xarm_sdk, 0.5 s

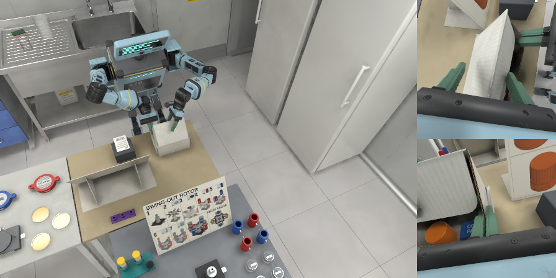R 552 -75 117, 91 -2 -40, -2 -100 0, 2. L 595 27 181, 21 -52 -83, -97 2 -26, 79. Base. Camera 1697 -305 1483, -55 30 -78, 43 90 5
right.set_servo_cartesian([551.6, -74.8, 117.0, 179.5, -66.2, -1.0])
right.set_gripper_position(16)
left.set_servo_cartesian([595.2, 26.7, 181.0, -162.8, -29.6, -100.1])
left.set_gripper_position(609)
base.move(0.0, 0.0, 0.0)

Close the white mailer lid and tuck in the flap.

right.set_servo_cartesian([550.4, -74.2, 116.0, 180.6, -66.1, -1.5])
right.set_gripper_position(132)
left.set_servo_cartesian([581.7, 27.2, 176.9, -162.4, -29.5, -100.3])
left.set_gripper_position(393)
base.move(0.0, 0.2, 0.0)
